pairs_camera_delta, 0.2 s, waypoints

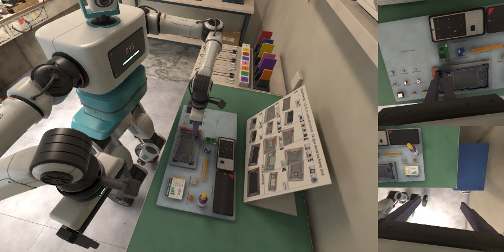R -185 206 454, -6 64 77, -35 70 -62, 128. L 28 23 847, -6 64 77, -17 75 -64, 12. Base. Camera 1505, 6 -64 -77

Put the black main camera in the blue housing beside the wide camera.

L: position x=+0 y=+0 z=+0 grip=+15 | base forward=+0 left=+0 turn_left=+0.0
